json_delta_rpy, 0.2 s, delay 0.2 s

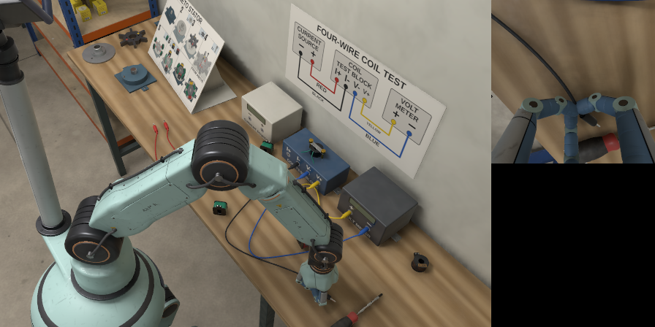R 368 -327 19, 1 -1 -100, 59 -81 1, 0, tips 0 1 130, 8 7 130, -9 2 131. Base. Camera -86 -629 1173, 38 51 -77, 80 -60 0

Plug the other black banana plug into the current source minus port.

{"arm": {"position": {"x": -0.1, "y": -0.1, "z": 23.4}, "grip": 0.01, "thumb": {"thumb_x": 0.0, "thumb_y": -3.5, "thumb_z": 3.2}, "index": {"index_x": 3.0, "index_y": 2.0, "index_z": 4.7}, "middle": {"middle_x": -2.3, "middle_y": 1.7, "middle_z": 3.6}}}
